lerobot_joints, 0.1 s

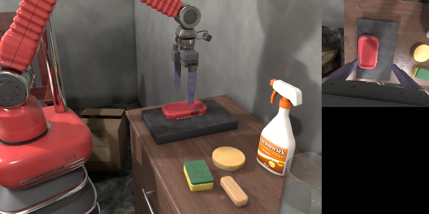R joints -65 24 96 -1 61 -4, 256 511 934, 1 -1 -100, 94 -34 1, 128. Camera 983 -116 1373, -72 52 -46, 59 81 0
{"j1.pos": -65.5, "j2.pos": 23.5, "j3.pos": 95.7, "j4.pos": -0.7, "j5.pos": 61.4, "j6.pos": -4.4, "grip.pos": 100}

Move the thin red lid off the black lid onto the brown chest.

{"j1.pos": -68.6, "j2.pos": 27.8, "j3.pos": 92.3, "j4.pos": -0.2, "j5.pos": 60.4, "j6.pos": -4.6, "grip.pos": 100}
